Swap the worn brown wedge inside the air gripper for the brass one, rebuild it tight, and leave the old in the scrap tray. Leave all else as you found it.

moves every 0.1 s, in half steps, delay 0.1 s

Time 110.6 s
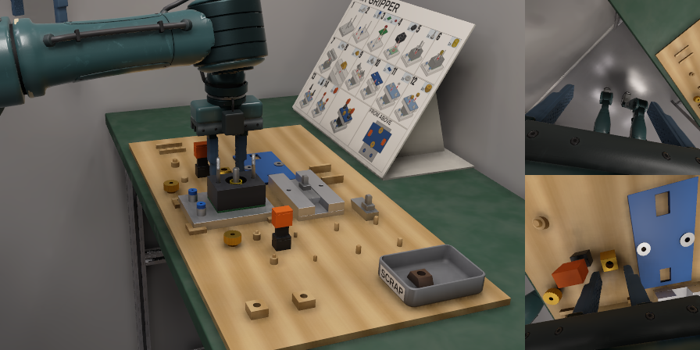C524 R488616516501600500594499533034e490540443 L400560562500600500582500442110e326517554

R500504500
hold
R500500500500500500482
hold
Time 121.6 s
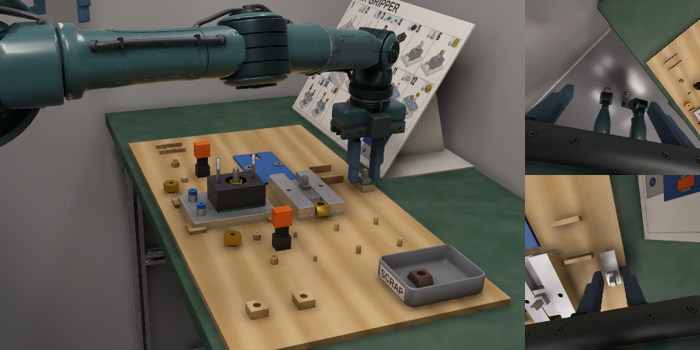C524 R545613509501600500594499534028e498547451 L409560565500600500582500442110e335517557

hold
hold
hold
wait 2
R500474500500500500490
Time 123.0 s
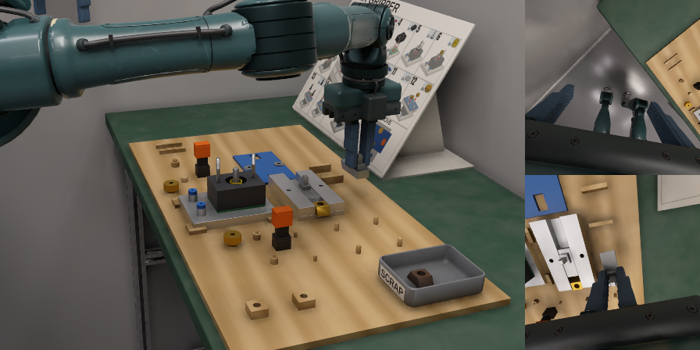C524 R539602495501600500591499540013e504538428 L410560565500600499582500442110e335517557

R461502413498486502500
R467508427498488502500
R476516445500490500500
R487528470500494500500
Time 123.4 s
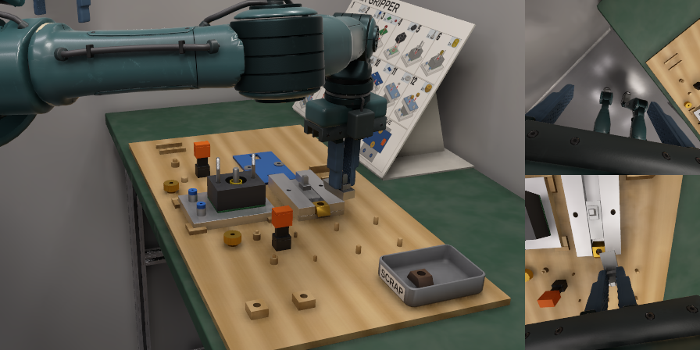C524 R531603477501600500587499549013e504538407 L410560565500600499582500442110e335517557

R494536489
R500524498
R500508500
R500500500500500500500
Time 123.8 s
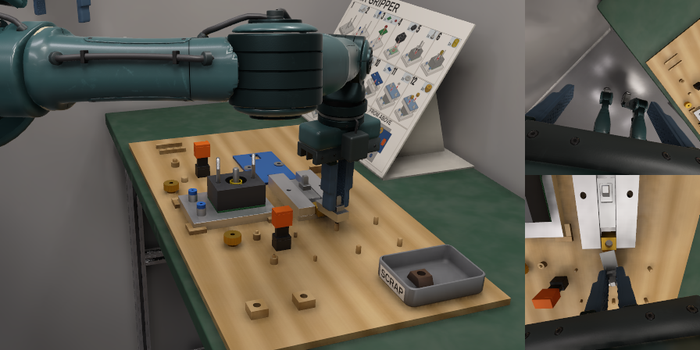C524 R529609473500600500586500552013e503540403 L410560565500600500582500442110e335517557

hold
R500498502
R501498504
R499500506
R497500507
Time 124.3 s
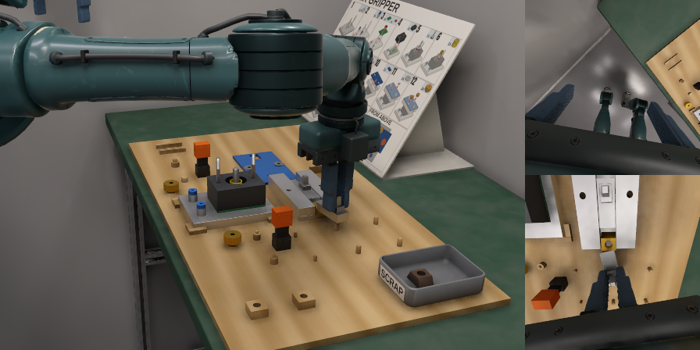C524 R529609474500600500586500552013e503540404 L410560565500600500582500442110e335517557

R497498507
R499498508
R501500508
R499500504500504500500
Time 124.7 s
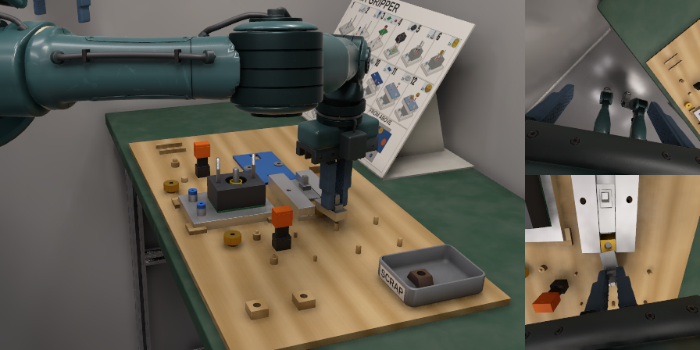C524 R529609475500600500586500552013e504540405 L410560565500600500582500442110e335517557

R496500503500512500500
R493498505500520500500
R491498506500524500500
R491500508500522500500
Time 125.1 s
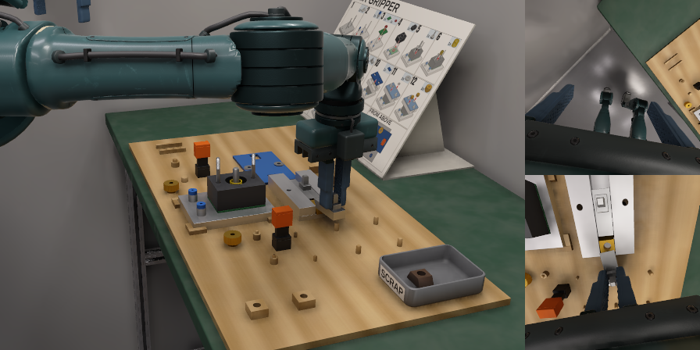C524 R528609476500600500590500544013e504540406 L410560565500600500582500442110e335517557

R491500508500516500500
R495500507500508500500
hold
hold
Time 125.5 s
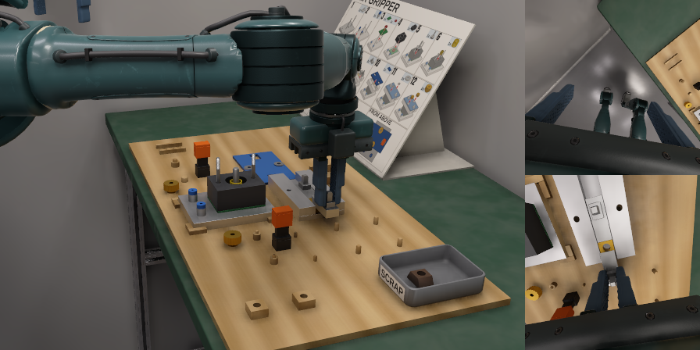C524 R526609477501600500594500533013e504540407 L410560565500600500582500442110e335517557

hold
R496500511
R494502523500498500500
R491508528
R490510526
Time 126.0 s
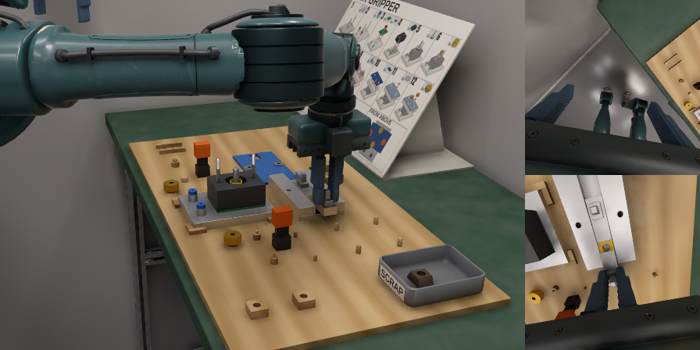C524 R526610480500600500594500534013e504539409 L410560565500600500582500442110e335517557

R490508524e502496526
R492504524e502494524
R493500519e501498516
R496500513e500496510
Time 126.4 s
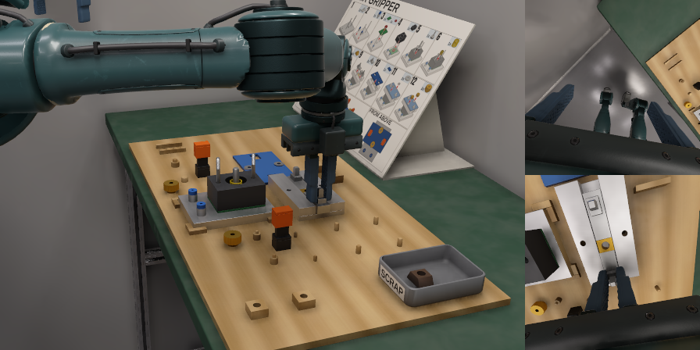C524 R524611485500600500594500534013e505539414 L410560565500600500582500442110e335516557

hold
R500498502
hold
hold
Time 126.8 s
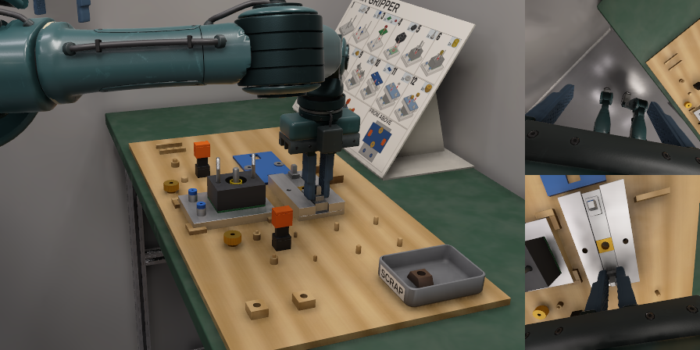C524 R523611487500600500594500534013e505538416 L409560565500600500582500442110e335516557

R500500500500500500511
hold
hold
hold
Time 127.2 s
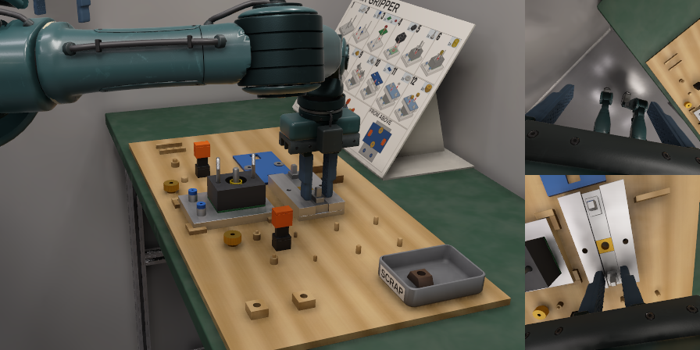C524 R523611487501600500594499534024e505539416 L409560565500600500582500442110e335516557

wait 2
R493494519500500500540
R486490537500500500540
R482494548500500500540
R485498543500500500540
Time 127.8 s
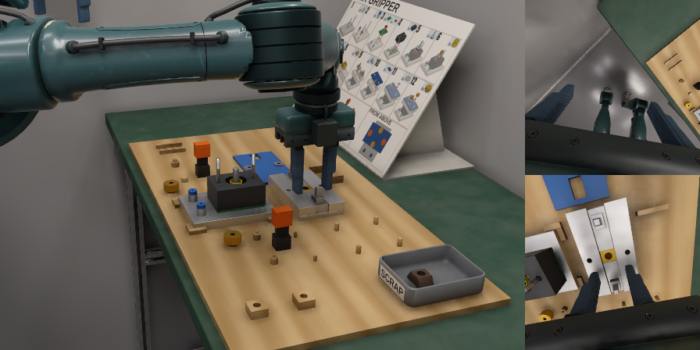C524 R521610492501600500594499534043e505538419 L409560565500600500582500442110e335516557

R491500528500500500540
R496500511500500500532
hold
hold
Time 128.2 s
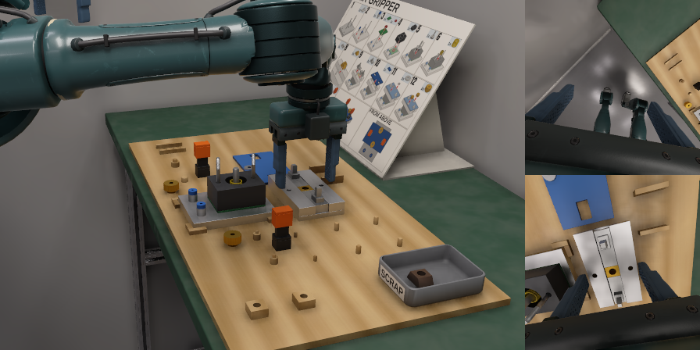C524 R520610497500600500594500534079e504538425 L409560565500600500582500442110e335516557

hold
hold
R502520500
R500538500
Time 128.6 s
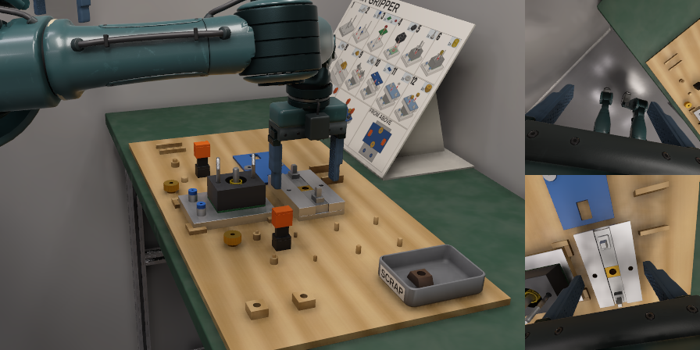C524 R520610497501600500594500534088e504538425 L409560565500600500582500442110e335516557

R500534498
R500516500
hold
hold
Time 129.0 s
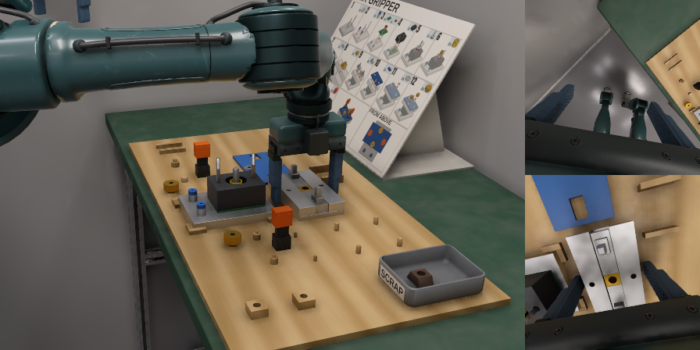C524 R520616497500600500594500534088e505540426 L409560565500600500582500442110e335516557

R500500500500500500480
hold
hold
hold
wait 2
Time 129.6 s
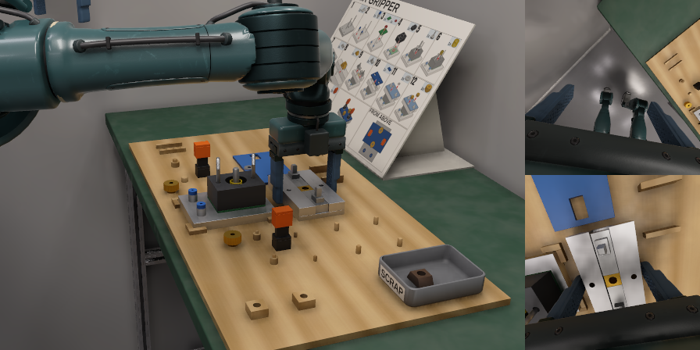C524 R519616497500600500594500534078e505541426 L409560565500600500582500442110e335516557

hold
hold
hold
R500500500500500500490
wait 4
R500476500
R500452500
R494424501502500500500
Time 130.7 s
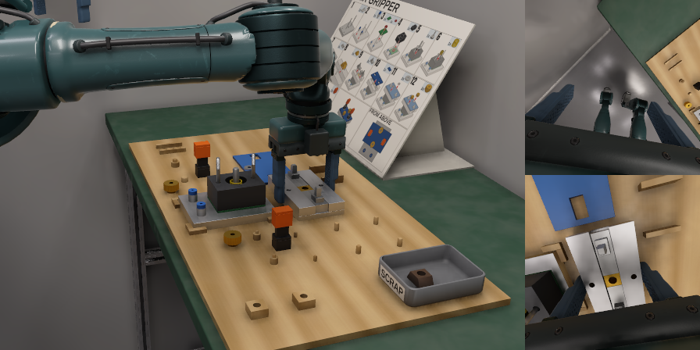C524 R519616496500600499594500534076e505540426 L410560565500600500582500442110e335517557

R483408495
R470410491
R461422488500502500500e496468478
R461444488e497474480
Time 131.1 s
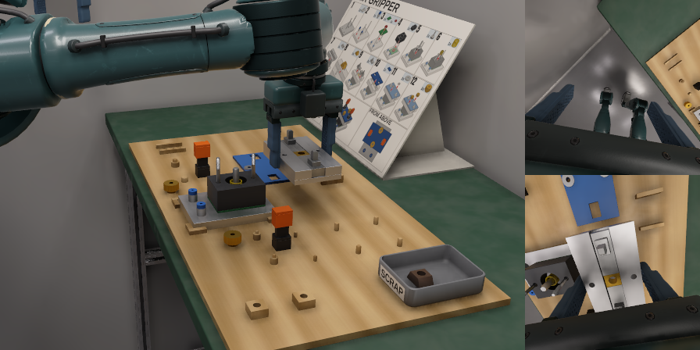C524 R516599496500600500594500534076e504535422 L410560565500600500582500442110e335516557

R468460491
R483480495
hold
hold
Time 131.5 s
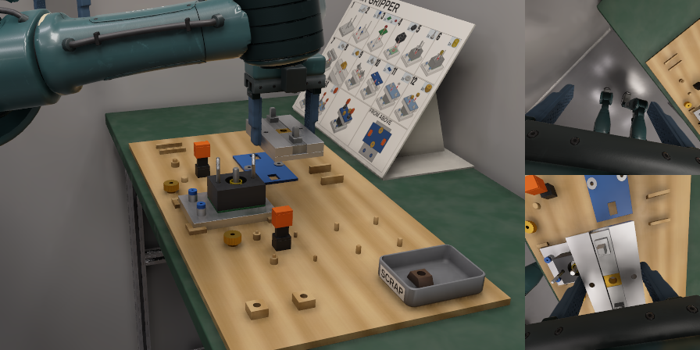C524 R510591494500600500594500533076e504531419 L410560565500600500582500442110e335516557

R500494500
hold
hold
R498494500
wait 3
R474494492
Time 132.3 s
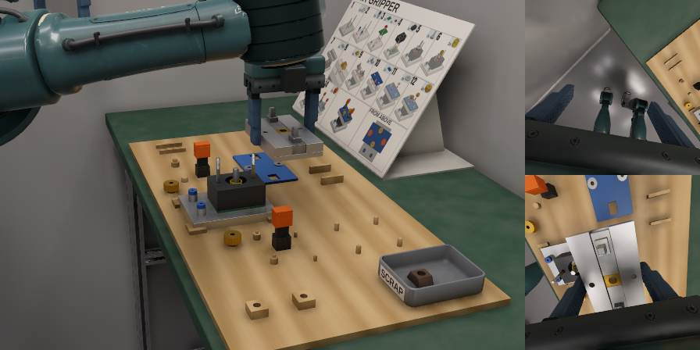C524 R510591494500600500594500533076e504531419 L410560565500600500582500442110e335516557

R450494482
R435494477
R431496475
R442500482500500500500
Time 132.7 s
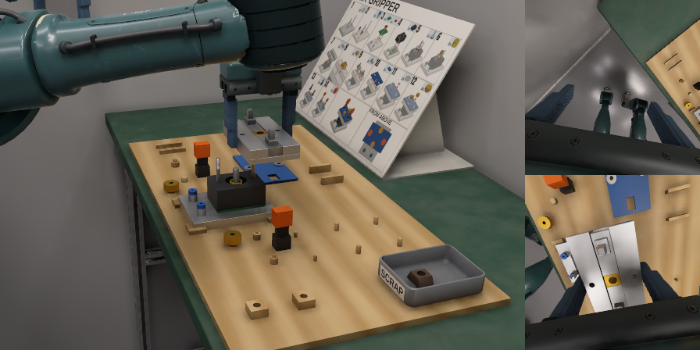C524 R499591490500600500594500533076e504531415 L410560565500600500582500442110e335516557

R461504486
R481510493
R493514497
R498508498
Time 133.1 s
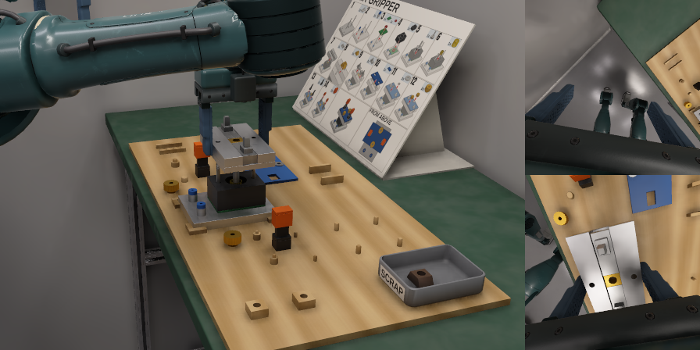C524 R492594488500600500594500533076e504532413 L410560565500600500582500442110e335516557

R500500500
hold
hold
R498516500
R498534500e501504504
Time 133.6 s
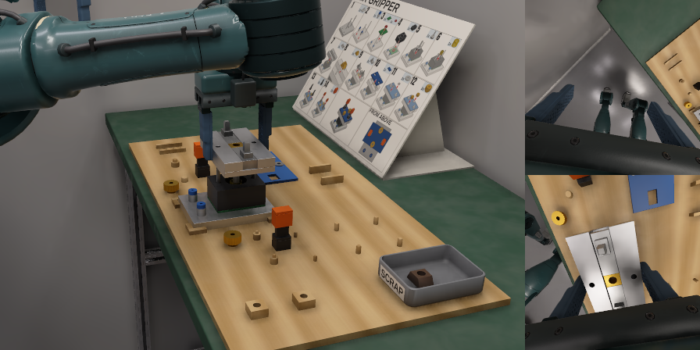C524 R492595488500600500594500533076e504533413 L410560565500600500582500442110e335516557

R498540500
R500528500
R498514500
R500502500
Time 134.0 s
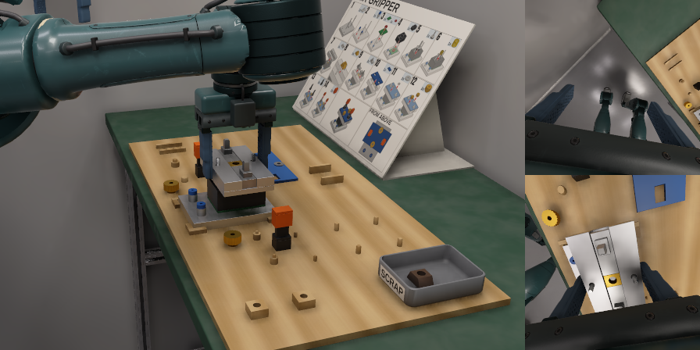C524 R492603488500600500594500533076e504534414 L410560565500600500582500442110e335517557

hold
hold
R500500500500500500510
R500500500500500500509
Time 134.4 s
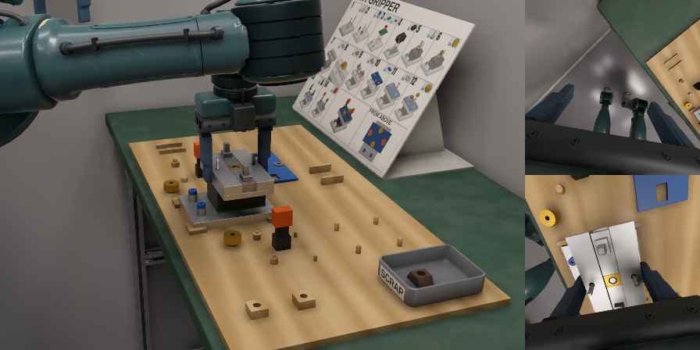C524 R492604488500600500594500533076e504535415 L410560565500600500582500442110e335517557

hold
hold
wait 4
R500502498
hold
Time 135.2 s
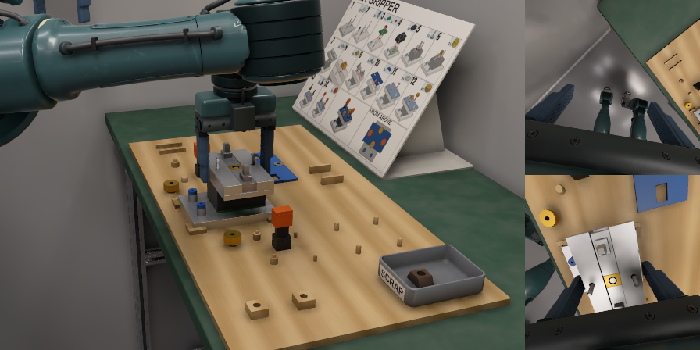C524 R492604488500600500594500533085e504535415 L409560565500600500582500442110e335517557

hold
hold
R500474500500500500505
R503448504
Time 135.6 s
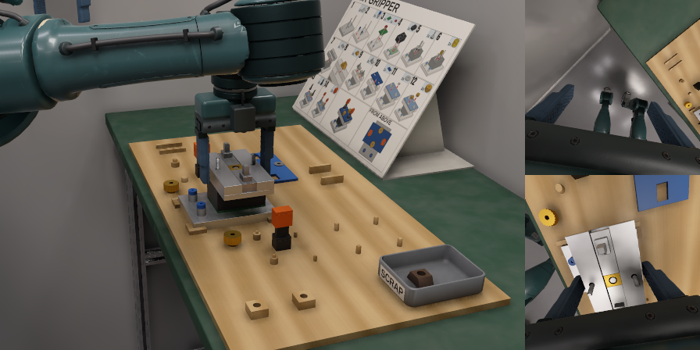C524 R492604487500600500594500533085e504535414 L409560565500600500582500442110e335517557

R505436519
R511444539
R517470564
R522498581e493484580
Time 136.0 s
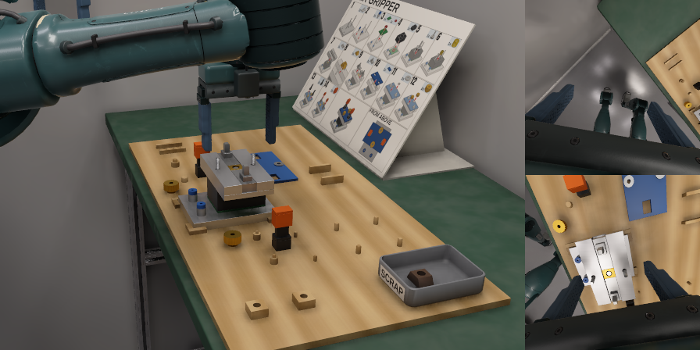C524 R494591493500600500594500533090e504531417 L409560565500600500582500442110e335517557

R523520587
R526528591
R525538589
R524544583
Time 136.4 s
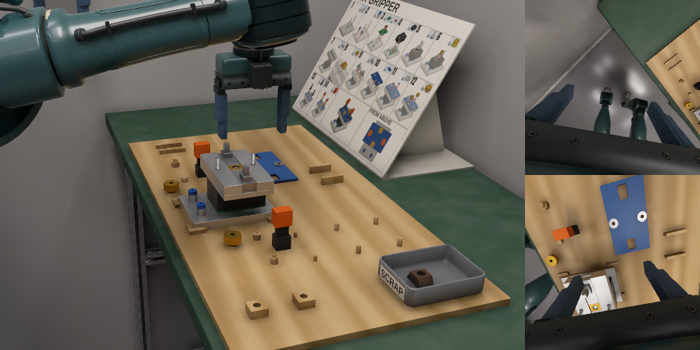C524 R499596512500600499594500533090e502530435 L409560565500600500582500442110e335517557

R521556576
R517564562
R511562539
R505550517
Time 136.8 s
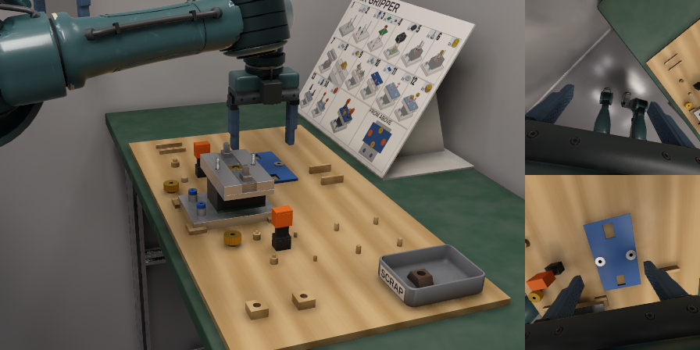C524 R503607527500600500594500533090e497537452 L409560565500600500582500442110e335517557

R503530506
hold
hold
hold
R502514500
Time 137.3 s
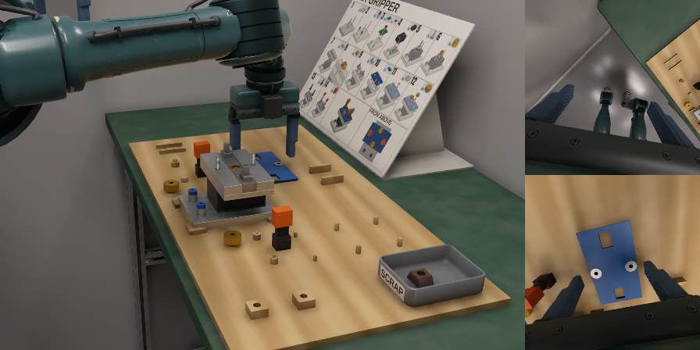C524 R503613528501600500594499533090e496541455 L409560565500600500582500442110e335517557

R502526500
R500526500
R500514500
hold
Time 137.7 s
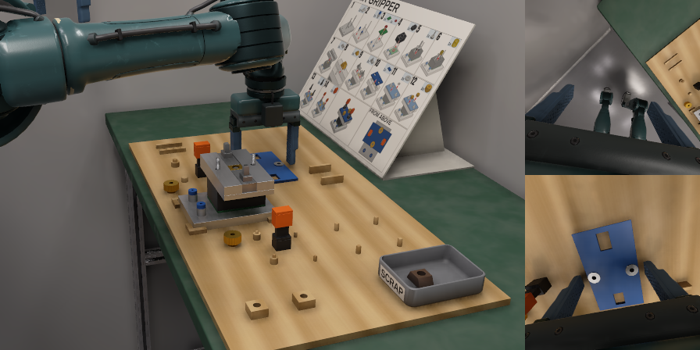C524 R503616528501600500594499533090e496543455 L410560565500600500582500442110e335517557

hold
R500500500500500500481
hold
hold
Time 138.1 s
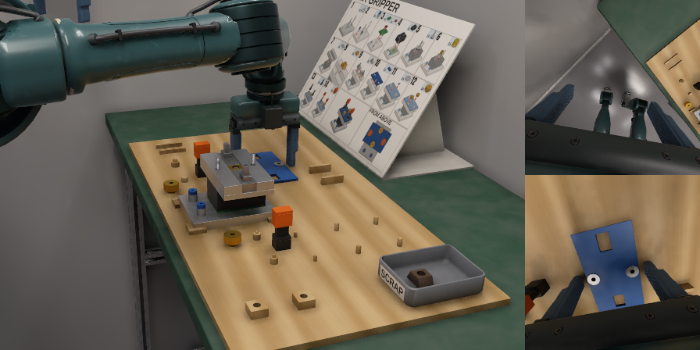C524 R503617528501600500594499533088e496543456 L409560565500600500582500442110e335517557

hold
hold
hold
R500500500500500500492
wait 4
R500474500
R501448496
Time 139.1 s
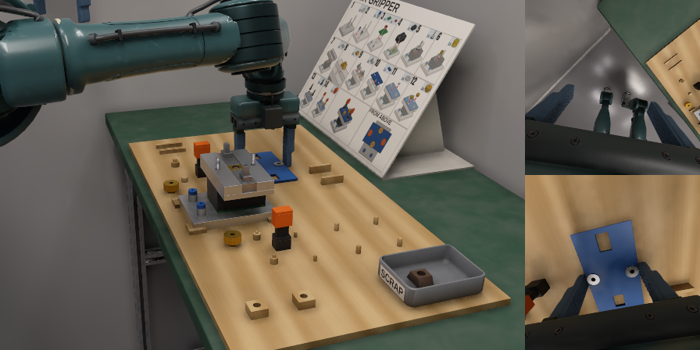C524 R503617528501600500594499533076e496543456 L409560565500600500582500442110e335517557

R503430481
R506428462
R509438444
R508448430e522466427
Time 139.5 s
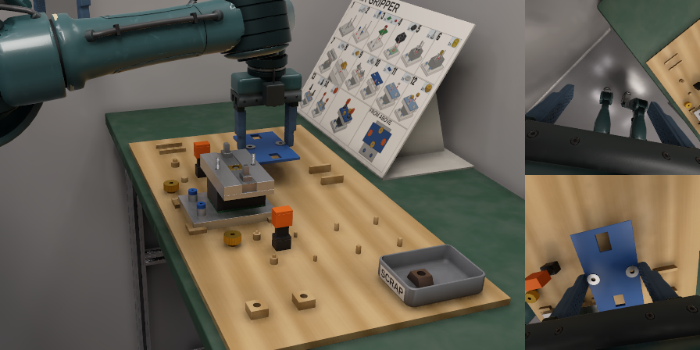C524 R504604524501600500594499533076e498537450 L409560565500600500582500442110e335517557

R509462423e519472424
R509470421
R510474417
R510476419
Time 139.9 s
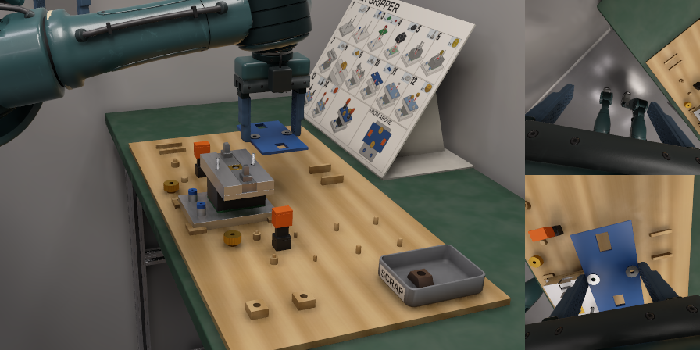C524 R506595508501600500594499533076e502531433 L409560565500600499582500442110e335516557

R509482432
R506486452500500500500
R502492475
R501496492
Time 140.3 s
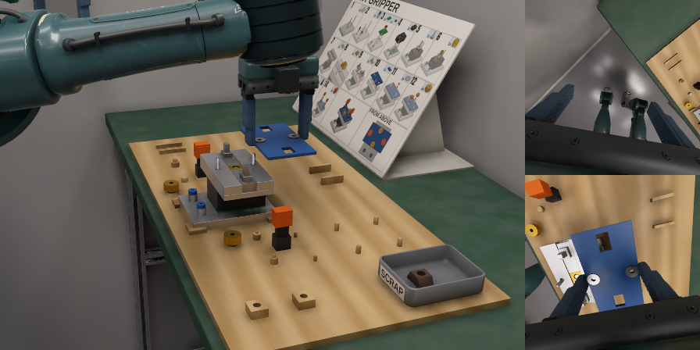C524 R508591494500600501594499533076e504531418 L410560565500600500582500442110e335517557

hold
hold
R500500500
hold
R489500496
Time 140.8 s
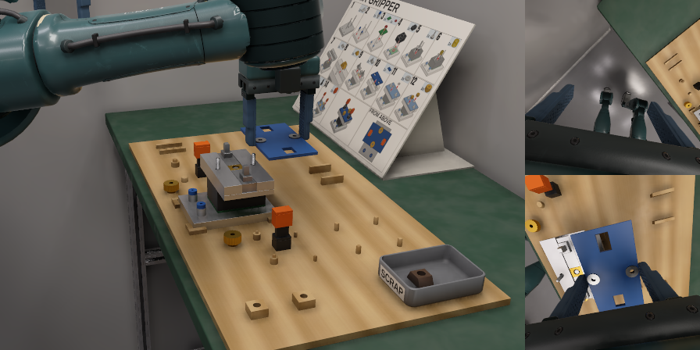C524 R508591493500600500594500533076e504531417 L410560565500600500582500442110e335516557

R467500487
R448500482
R437502478
R444504479
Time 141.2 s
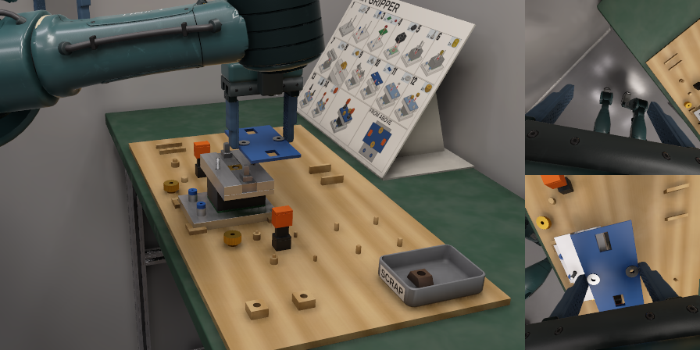C524 R500591490501600501594499533076e504531415 L409560565500600500582500442110e335516557

R459508485
R477512494
R491518497
R498516498
